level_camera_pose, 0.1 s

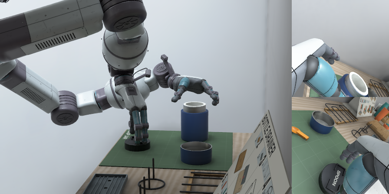R -40 457 1558, 0 100 0, 27 0 -96, 103, tips 21 -3 153, 30 120 155, 6 121 154. L 170 375 1723, -7 33 -94, -100 1 8, 119, tips 22 14 152, 30 -129 154, 6 -130 155. Base. Camera 505, 0 21 98, 100 2 0
R490614639500600500527500404103t500500500i500500500m500500500 L542594681493533406400501508119t500500500i500500500m500500500 B500500500

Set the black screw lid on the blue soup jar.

R490619640500600500527500404099t500502500i499498500m500499500 Lt500500501i500500501m500501500
